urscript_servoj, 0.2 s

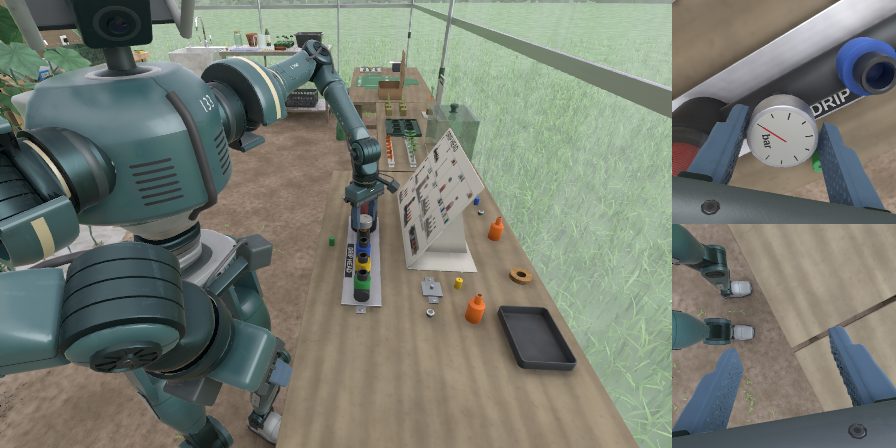R joints 123 59 -121 118 -57 63 -53, 381 -173 303, -6 43 -90, 99 16 1, 66. L joints 44 102 -83 127 -108 54 14, 238 430 100, 1 0 -100, -30 -95 -1, 53. Torso joints 498. Base. Camera 579 -326 648, -41 72 -56, 87 49 -1
servoj([2.1395, 1.0374, -2.1185, 2.0613, -0.9945, 1.1060, -0.9167]) # right
rq_move(103) # right
servoj([0.7697, 1.7836, -1.4517, 2.2127, -1.8888, 0.9416, 0.2373]) # left
rq_move(133) # left
set_torso([0.498])
set_base([0.000, 0.000, 0.0000])

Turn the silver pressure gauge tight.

servoj([0.7380, 1.7799, -1.4197, 2.2088, -1.8791, 0.9453, -0.1479]) # left
rq_move(162) # left
set_base([0.000, 0.000, -0.0003])
